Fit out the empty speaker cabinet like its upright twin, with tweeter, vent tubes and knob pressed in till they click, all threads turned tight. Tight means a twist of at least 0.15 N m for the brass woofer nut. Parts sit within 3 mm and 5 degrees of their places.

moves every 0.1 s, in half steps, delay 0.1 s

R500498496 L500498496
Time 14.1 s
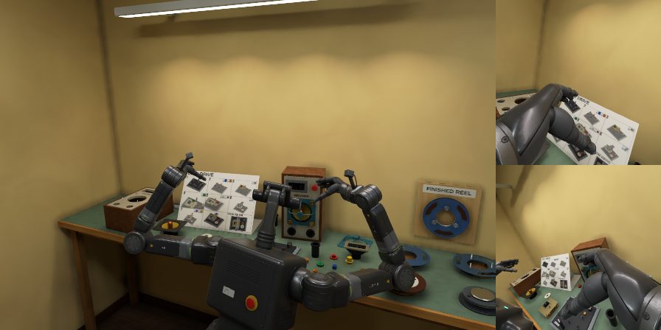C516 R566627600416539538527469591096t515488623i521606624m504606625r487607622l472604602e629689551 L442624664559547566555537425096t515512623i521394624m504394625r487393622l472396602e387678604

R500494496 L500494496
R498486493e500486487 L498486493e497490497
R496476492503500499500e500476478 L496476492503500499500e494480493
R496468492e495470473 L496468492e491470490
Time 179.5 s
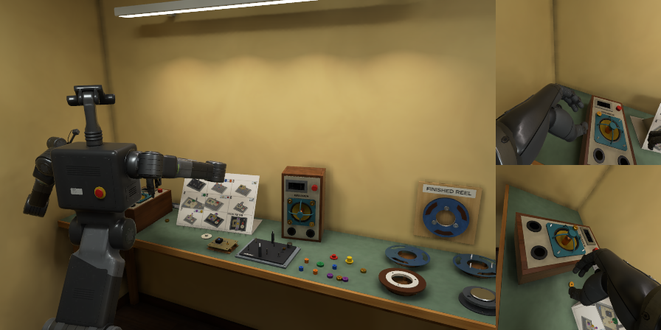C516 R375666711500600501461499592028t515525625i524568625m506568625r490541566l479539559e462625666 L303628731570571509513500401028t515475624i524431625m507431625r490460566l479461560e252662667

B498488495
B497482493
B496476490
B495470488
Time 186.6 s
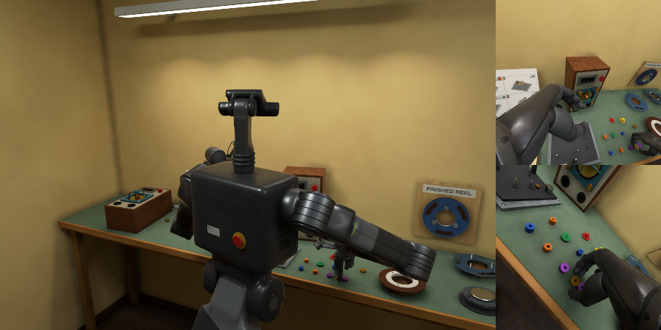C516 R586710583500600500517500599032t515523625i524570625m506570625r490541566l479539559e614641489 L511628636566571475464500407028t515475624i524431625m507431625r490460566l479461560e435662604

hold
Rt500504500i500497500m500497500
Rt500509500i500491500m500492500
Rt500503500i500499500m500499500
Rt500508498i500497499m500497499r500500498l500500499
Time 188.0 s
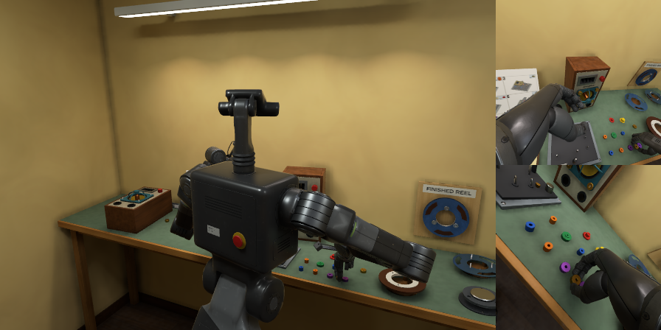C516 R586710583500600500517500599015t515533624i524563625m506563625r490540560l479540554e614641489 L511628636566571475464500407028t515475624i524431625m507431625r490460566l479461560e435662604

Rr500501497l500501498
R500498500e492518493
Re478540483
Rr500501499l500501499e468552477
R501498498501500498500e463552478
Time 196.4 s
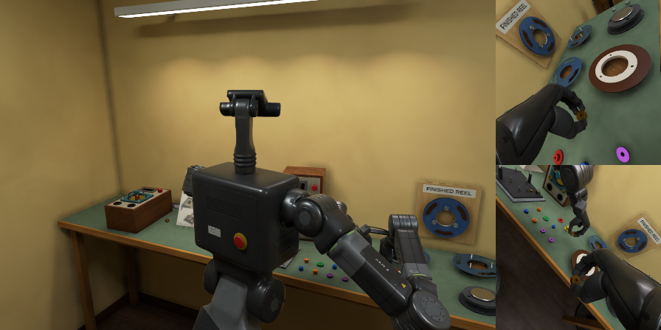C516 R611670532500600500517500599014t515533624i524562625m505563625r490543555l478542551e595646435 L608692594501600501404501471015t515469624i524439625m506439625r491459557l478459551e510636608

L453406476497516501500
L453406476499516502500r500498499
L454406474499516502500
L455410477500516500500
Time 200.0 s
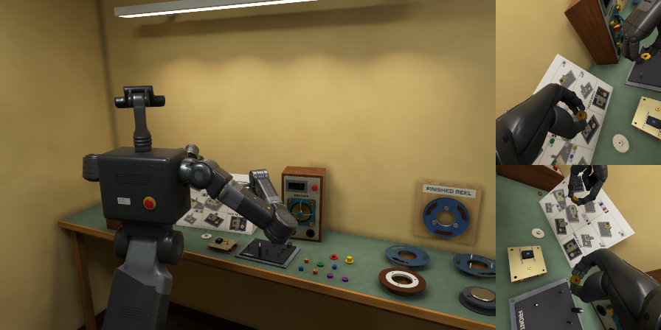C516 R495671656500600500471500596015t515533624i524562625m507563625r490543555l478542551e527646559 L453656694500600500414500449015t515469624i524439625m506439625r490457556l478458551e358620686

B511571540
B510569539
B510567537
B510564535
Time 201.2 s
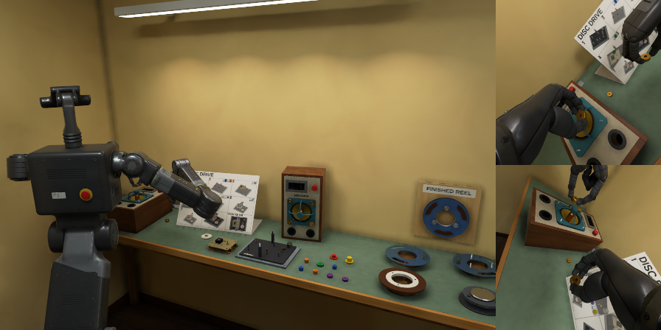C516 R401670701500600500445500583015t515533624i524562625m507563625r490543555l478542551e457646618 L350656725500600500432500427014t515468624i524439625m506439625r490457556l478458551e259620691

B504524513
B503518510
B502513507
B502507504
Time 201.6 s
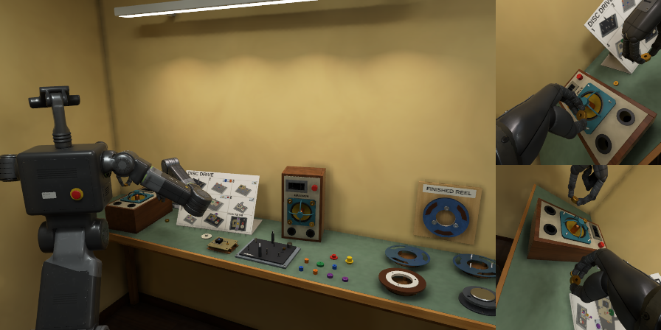C516 R388670704500600500442500581015t515533624i524562625m507563625r490543555l478542551e445646625 L336656727500600500435500424014t515468624i524439625m506439625r490457556l478458551e244620688

hold
hold
hold
hold
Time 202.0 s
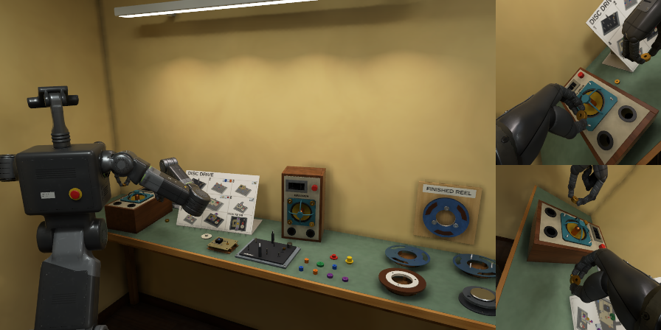C516 R388671705500600500442500581015t515533624i524562625m507563625r490543555l478542551e444646625 L335656727500600500435500424014t515468624i524439625m506439625r490457556l478458551e243620689

hold
hold
hold
hold
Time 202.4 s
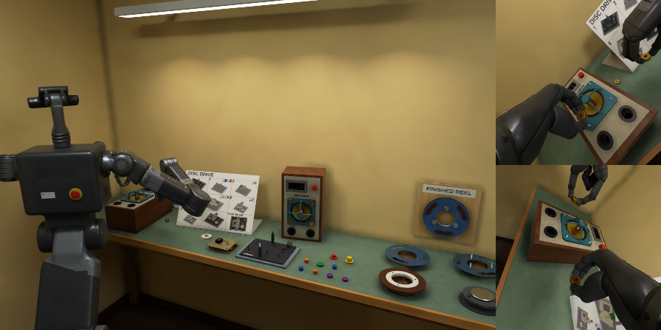C516 R387670705500600500442500581015t515533624i524562625m507563625r490543555l478542551e444646625 L335656727500600500435500424014t515468624i524439625m506439625r490457556l478458551e243620688

hold
L490518505500498500500
L481538512500494500500
L474552518500492500500
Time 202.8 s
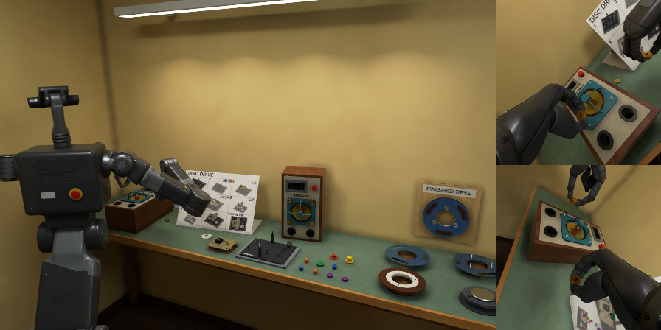C516 R388671705500600500442500581015t515533624i524562625m507563625r490543555l478542551e444646625 L334659728500600500436500423014t515468624i524439625m506439625r490457556l478458551e243620688

L476552519500492500500
Rt502513496m499494498 L485550511
L494538504502498501500i498508498m500505499
L498520499
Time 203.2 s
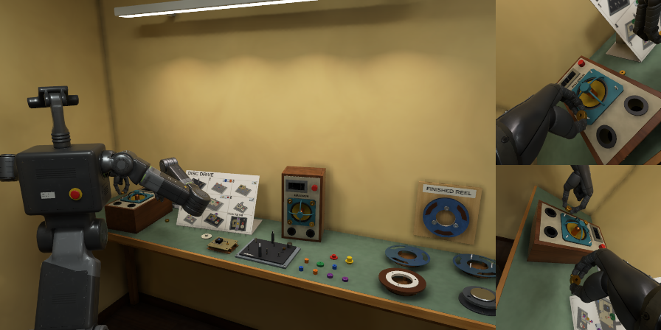C516 R387670705500600500442500581014t516533624i524562625m506563625r490543555l478542551e444646625 L330670731500600499439500420014t515468624i524439625m506439625r490457556l478458551e241626686

hold
hold
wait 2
L498506499
L497514501
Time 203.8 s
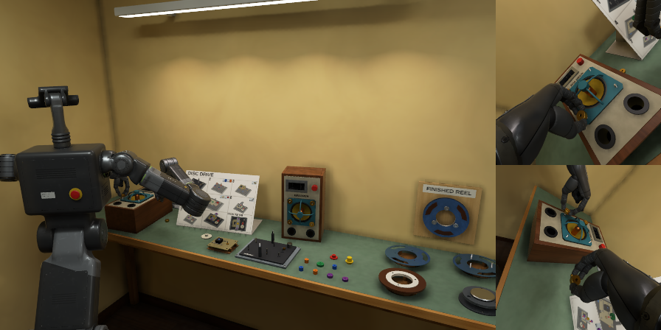C516 R387671705500600500442500581014t516533624i524562625m506562625r490543555l478542551e444646625 L330671731500600500440500420015t515468624i524438626m506439626r490457556l478458551e241628685

L497518501
L498516499
L498510499
Rt500513496 L498502499
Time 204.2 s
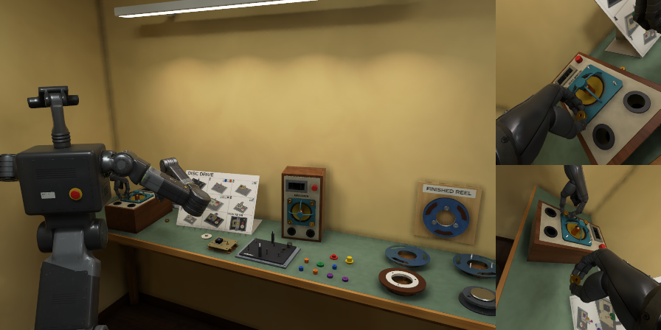C516 R387671705500600500442500581014t516533624i524562625m506562625r490543555l478542551e444646625 L330675731500600500439500420015t515469624i524439626m506439626r490457556l478458551e241630685

hold
hold
Lt500493498i499504499m500502499
Lt500499500i500499500m500500501
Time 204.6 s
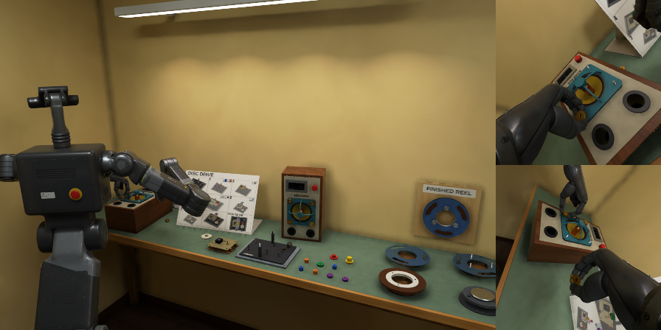C516 R387671705500600500442500581014t516533624i524562625m506562625r490543555l478542551e444646625 L330675731500600501440500420016t515470624i524438626m506439626r490457556l478458551e241630685

Lt500501500m500499500
L498500499t500501500i500498500m500498500
Lt500502500i500498500m500498500
Lt500502500i500497500m500497500
Lt500506500i500494500m500493500r500502504l500501503
Lt500504500
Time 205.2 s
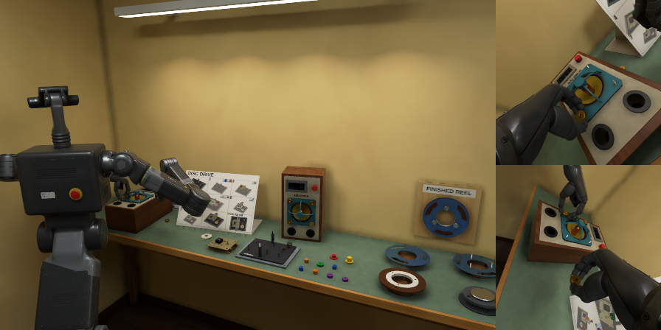C516 R387671705500600500442500581014t516533624i524562625m506562625r490543555l478542551e444646625 L330675731500600500440500420022t515472624i524435626m506436626r490457556l478458551e241630685

Lt500502500r500502507l501502506
Lr500500504l501501503
Lr500500504l500500502
Li500501499r500500502l500500502
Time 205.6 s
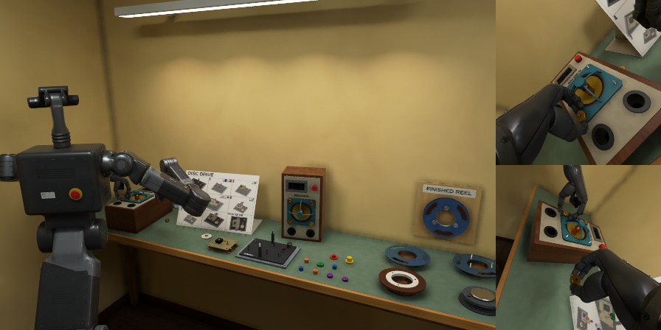C516 R387671705500600500442500581014t516533624i524562625m506562625r490543555l478542551e444646625 L330675731500600500440500420030t515475624i524431626m506431626r490459562l479460556e241630685

L498484499r500500502
L498460499r500500502
Rt499512496m501495498 L498446499l500500502e498468510
L498446499r500501501e498468510
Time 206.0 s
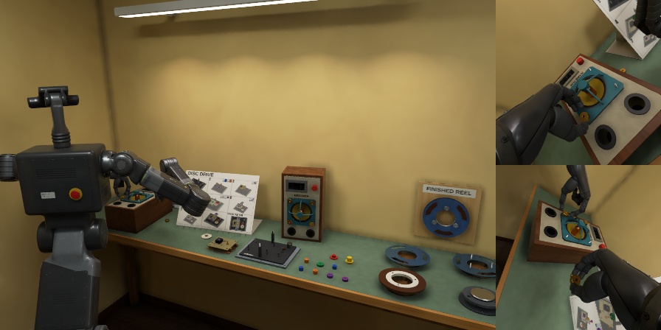C516 R387670705500600500442500581014t515533624i524562625m506562625r490543555l478542551e444646625 L330669731500600500440500420029t515475624i524432625m506431626r490459565l478460558e241626686

L499460497r500501501e500480506
L499480497l501501501e500488504
Le501494503
hold
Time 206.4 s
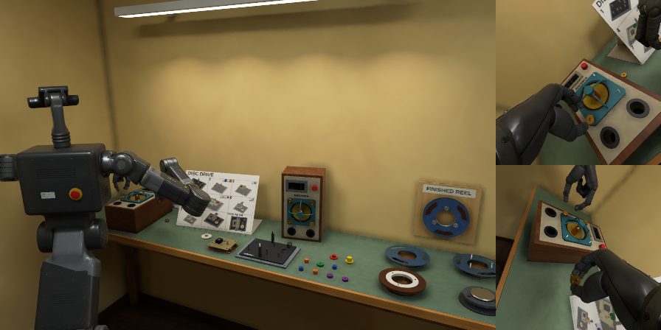C516 R387671705500600500442500581015t514533624i524562625m507563625r490543555l478542551e444646625 L331664731500600500440500420029t515475624i524432625m506431626r490460566l479461560e241623687

hold
Rt502512496 Le506520496
Le513548488
L499498497e525572479
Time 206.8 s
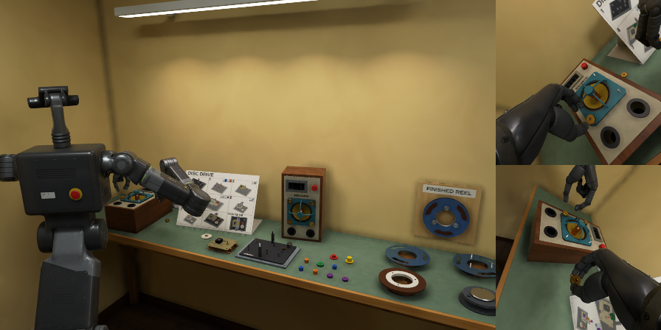C516 R387671705500600500442500581015t515533624i524562625m507563625r490543555l478542551e444646625 L330664731500600500440500420029t515475624i524432625m506431626r490460566l479461560e241625686

Le533578476
Le538576472
Le543572469
L498498499e550566470
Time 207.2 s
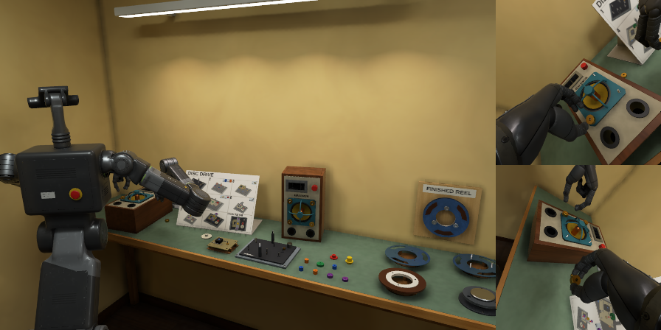C516 R387670705500600500442500581015t515533624i524562625m507563625r490543555l478542551e444646625 L330664731500600500440500420029t515475624i524432625m506431626r490460566l479461560e247640682

Le555562467
Le560556465
Le562548466
Le546532474
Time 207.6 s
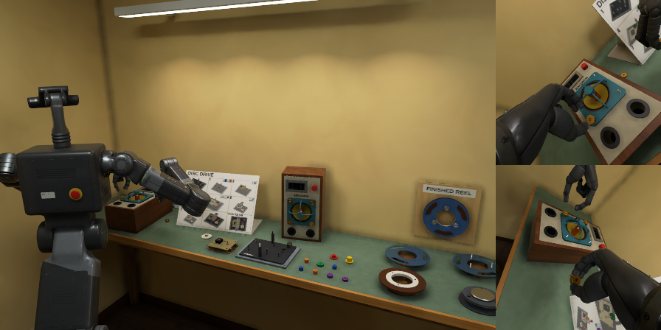C516 R387670705500600500442500581015t515533624i524562625m507563625r490543555l478542551e444646625 L330664731500600500440500420029t515475624i524432625m506431626r490460566l479461560e258653675

hold
hold
hold
R475496510 L482496496498492493500e478502496
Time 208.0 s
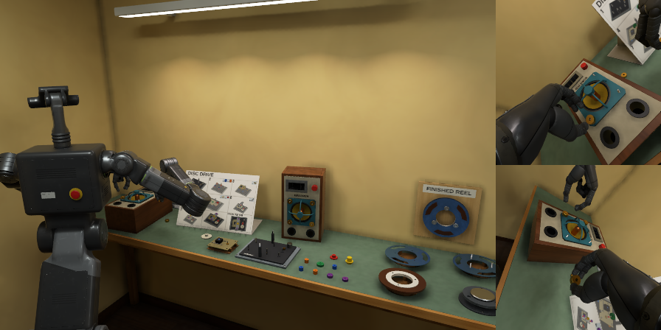C516 R387671705500600500442500581015t515533624i524562625m507563625r490543555l478542551e444646625 L331664731500600500440500420029t515475624i524432625m506431626r490460566l479461560e264657671

R454492521500498500500 L466494489499484487500e454506491
R432490534 L451494484499476480500e433510486
R417490539500498500500 L446496480498472478500e422508480
R409490543 L442496478496470475500e425508472
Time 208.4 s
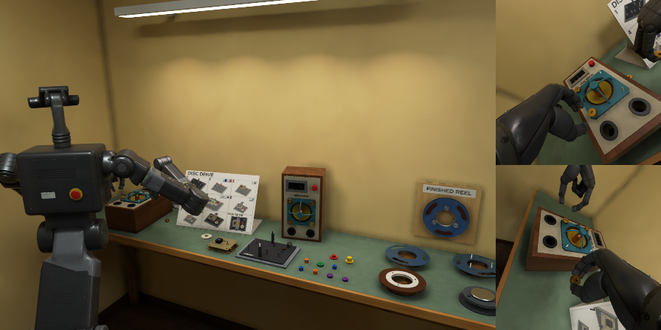C516 R377670710500600500441500581015t515533624i524562625m507563625r490543555l478542551e441648635 L324663729510599500451505413029t515475624i524432625m506431626r490460566l479461560e255658669

R409490543500498500500 L442492478496470475500e440518461
R417490539 L443494476496470475500e456528452
R428492533502498501500 L444492477496470475500
R452508520502498501500 L443494475496468475500
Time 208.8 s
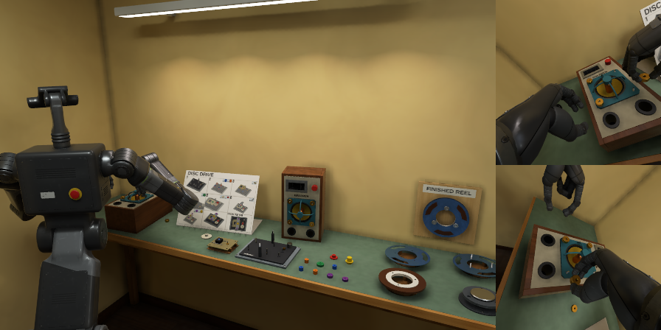C516 R359668719500600500440500580015t515533624i524562625m507563625r490543555l478542551e428655654 L312662724528596502473510404029t515475624i524432625m506431626r490460566l479461560e242662661

R478524509 L443494475496468475500
R494520500 L441494474496468475500
L443494476498470476500
L444494477498470476500
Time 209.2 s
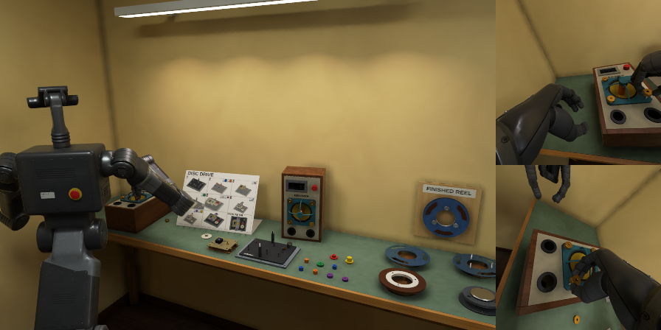C516 R354672721500600500439500579015t515533624i524562625m507563625r490543555l478542551e422658657 L301661720544589509498511401029t515475624i524432625m506431626r490460566l479461560e235668648

L444496477496470475500
L444496477496470475500
L443496476496470477500
L445494475498470478500
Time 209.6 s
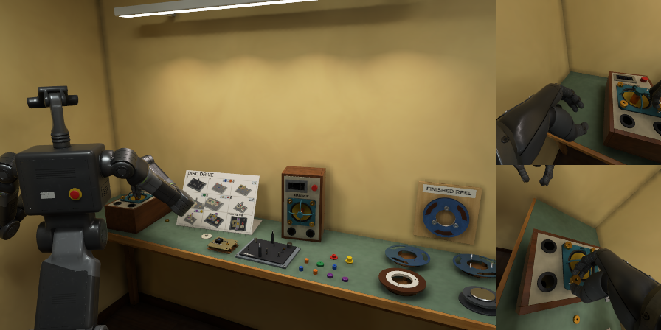C516 R354671721500600500439500579015t515533624i524562625m507563625r490543555l478542551e422658657 L288659715558579520524506403029t515475624i524432625m506431626r490460566l479461560e231674631

L451496477498472478500
L461498483498478482500
L473498488498484489500
L485498494498490493500
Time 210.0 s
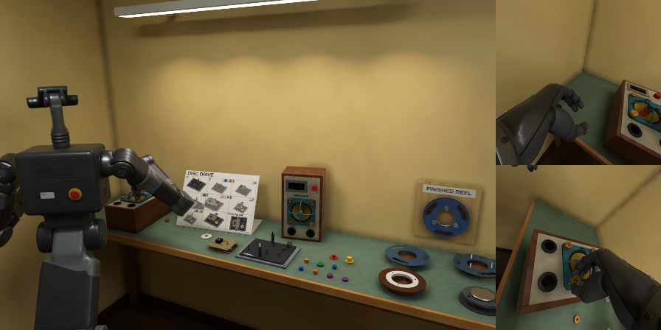C516 R354671721500600500439500579015t515533624i524562625m507563625r490543555l478542551e422658657 L280658711564572529540501408029t515475624i524432625m506431626r490460566l479461560e231675622

L494498498
L500498500500500500500
Rt502512496m499494497
hold
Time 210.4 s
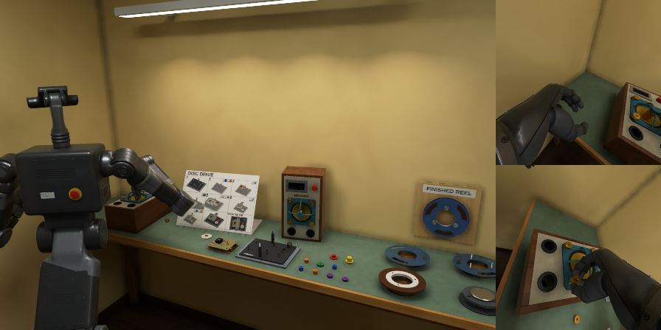C516 R354671721500600500439500579015t515533624i524562625m507563625r490543555l478542551e422658657 L279658711564571530543500410029t515475624i524432625m506431626r490460566l479461560e231676620

hold
hold
L501500503
hold
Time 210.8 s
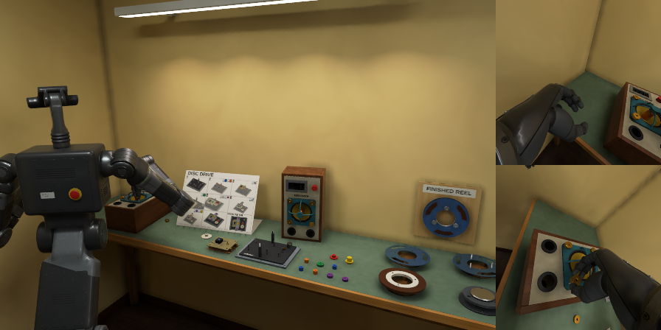C516 R354671721500600500439500579014t516533624i524562625m506562624r490543555l478542551e422658657 L279658711564571530542500409029t515475624i524432625m506431626r490460566l479461560e231676620

hold
hold
R500506500
R502514501
R503520499
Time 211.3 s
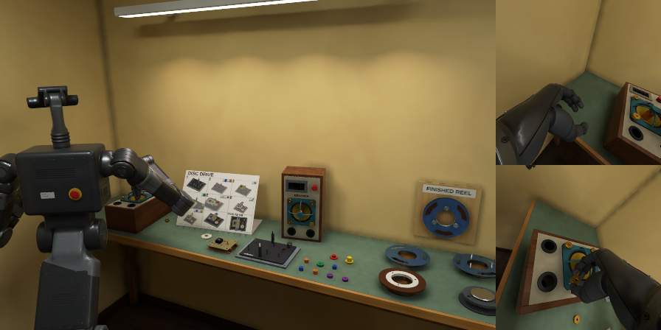C516 R354672721500600500439500579014t516533624i524562625m506562624r490543555l478542551e422658657 L279658711564571530542500409029t515475624i524432625m506431626r490460566l479461560e232676620

R501518498
R500512500
hold
Rt500513496m501495499
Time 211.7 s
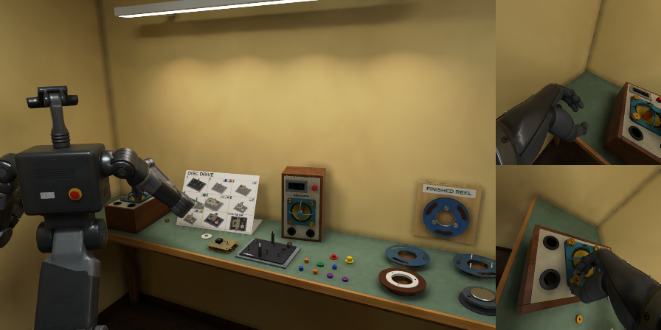C516 R355675720500600500439500579014t516533624i524562625m506562624r490543555l478542551e423659655 L279658711564571530542500409029t515475624i524432625m506431626r490460566l479461560e232676620

hold
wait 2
R497498501500508500500
R497500501498546499500
R497500501498586499500e440542501
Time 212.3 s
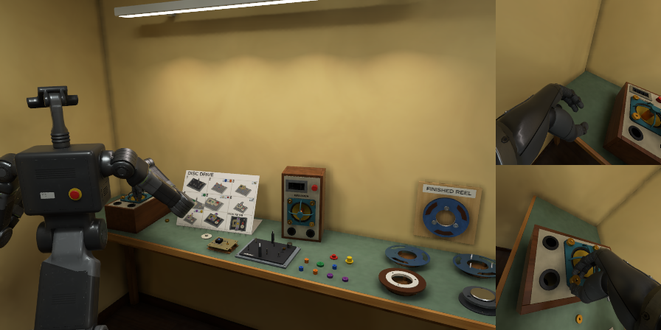C516 R355675721500600500441500581014t516533624i524562625m507562625r490543555l478542551e422659655 L279658711564571530542500409029t515475624i524432625m506431626r490460566l479461560e232676620

R497500501500610500500
R497498501502610501500
R498498499502572501500
R500498500500528500500
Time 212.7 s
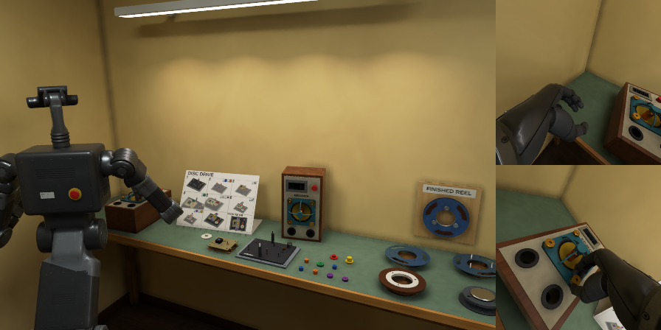C516 R354675720500600500506500600015t515533624i524562625m507563625r490543555l478542551e407668656 L279658711564571530542500409029t515475624i524432625m506431626r490460566l479461560e232676620

hold
hold
hold
hold
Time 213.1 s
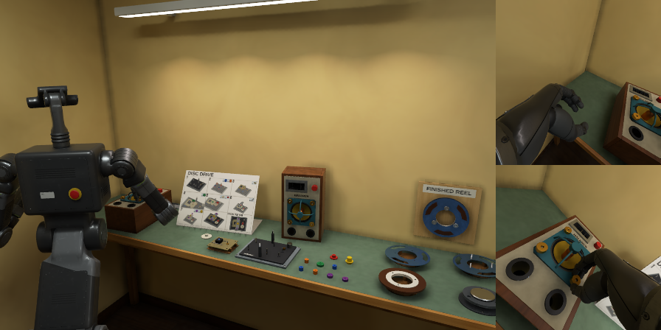C516 R354675720500600500518500598015t515533624i524562625m507563625r490543555l478542551e404669657 L279658711564571530542500409029t515475624i524432625m506431626r490460566l479461560e232676620

R501500503
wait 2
R501498503t501510497i499496499m499496498
R501496503500498500500t500503499i500499499m500499499
R502494501500486500500t500499500i500501500m500501500
R504492501500466500500t500499500
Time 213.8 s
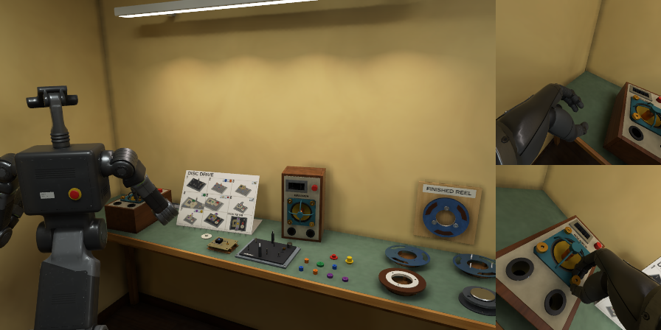C516 R354675721500600500514500599017t515531624i524562625m507563625r490543555l478542551e405669657 L279658711564571530542500409029t515475624i524432625m506431626r490460566l479461560e232676620

R502494501500436500500t500499500i500502500m500502500
R503496499500408500500t500498500i500503500m500503500
R503498499500396500500t500497500i500504500m500504500
R504498501500392500500t500497500
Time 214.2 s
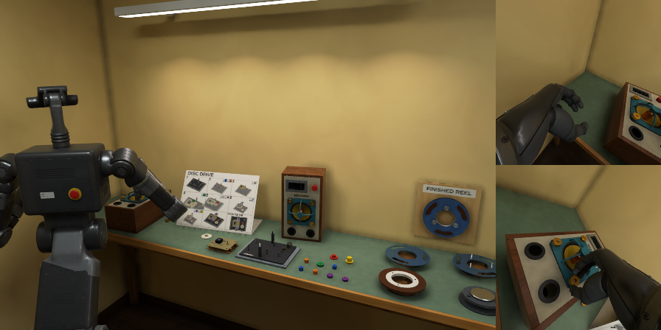C516 R355674721501600500465500594021t515529624i524565625m507566625r490543555l478542551e414665655 L279658711564571530542500409029t515475624i524432625m506431626r490460566l479461560e232676620

R501498503499392502500t500497500i500502500m500502500r500499504l501498503
R499498502499394502500l500499503e523462530
R499500502499392502500r500498507l500499503
R499500502499392502500i500501500r500499504l501498506
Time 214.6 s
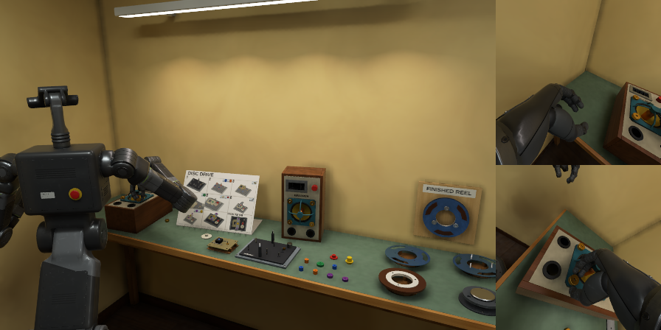C516 R355674721501600500409501542027t515526624i524567625m507568625r490542559l478541553e425655659 L279658711564571530542500409029t515475624i524432625m506431626r490460566l479461560e232676620

R499498502500394500500r500500502
R497498501500394500500r500500502
R498498499500392500500l500500502
R496498499500392500500r500500502e457448574
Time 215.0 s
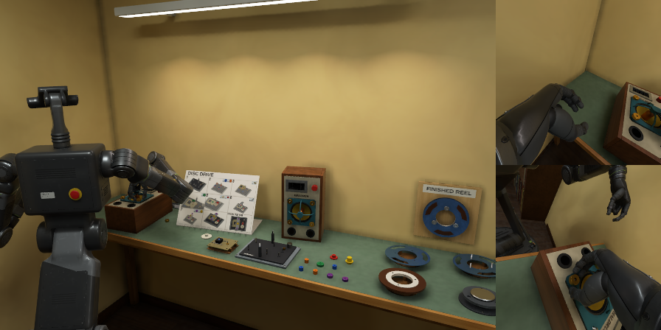C516 R355674721500600500406500466027t514526624i524568625m507568625r490541563l479539559e419649671 L279658711564571530542500409029t515475624i524432625m506431626r490460566l479461560e232676620

R496498500500392500500r500500502e468422575
R499498502501402498500t501502500i500498500m500497500r500499502e473414567
R502500501500438500500t501504500i500493500m500495500e483440541
R503502499500476500500i500496500
